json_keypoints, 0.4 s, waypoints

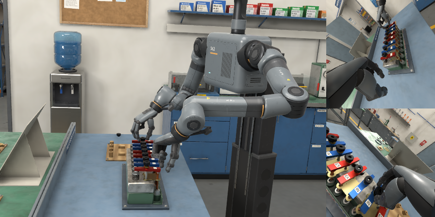R 432 -123 181, 0 -1 -100, 99 -12 0, 25, tips 16 26 123, 25 68 125, 6 67 124, -13 41 60. L 538 299 217, 17 4 -98, -25 97 0, 13, tips 16 -26 123, 25 -67 125, 6 -43 74, -13 -40 67. Base. Camera 1129 1417 719, -44 -87 -23, -89 45 5
{"right": {"points": [432.0, -121.5, 300.6, 409.7, -120.3, 180.6, 454.2, -125.5, 180.6], "thumb": [16.2, 26.3, 123.4], "index": [25.4, 68.0, 125.2], "middle": [5.6, 67.1, 124.4], "ring": [-13.3, 41.2, 59.7]}, "left": {"points": [517.8, 293.9, 335.0, 534.2, 314.7, 216.9, 542.4, 283.2, 216.9], "thumb": [16.3, -26.1, 123.5], "index": [25.3, -67.0, 124.7], "middle": [5.6, -43.3, 74.3], "ring": [-13.1, -40.1, 66.5]}, "base": [0.0, 0.0, 0.000]}

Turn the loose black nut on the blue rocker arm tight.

{"right": {"points": [432.5, -123.7, 300.8, 414.8, -138.8, 180.9, 449.9, -110.4, 180.6], "thumb": [16.2, 26.1, 123.4], "index": [25.2, 67.8, 125.2], "middle": [5.6, 68.2, 124.4], "ring": [-13.3, 39.8, 66.4]}, "left": {"points": [518.3, 294.3, 334.7, 534.6, 315.4, 216.5, 542.9, 283.5, 216.6], "thumb": [16.4, -26.1, 123.5], "index": [25.2, -66.6, 124.7], "middle": [5.6, -43.3, 74.5], "ring": [-13.2, -40.4, 66.2]}}
